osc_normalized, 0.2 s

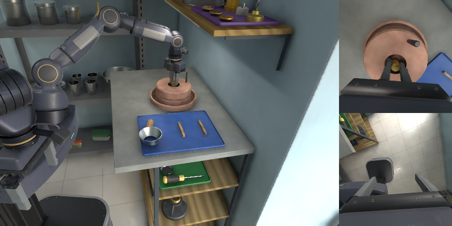R 291 -308 231, 0 0 -100, 0 -100 0, 110. L 570 470 108, 0 0 -100, 74 -68 0, 23. Camera 585 -634 653, -2 83 -56, 100 5 3

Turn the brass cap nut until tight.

[0.000, 0.000, 0.000, 0.000, 0.000, 0.000, -1.00, -0.003, 0.006, -0.001, -0.001, 0.002, -0.709, 0.69]
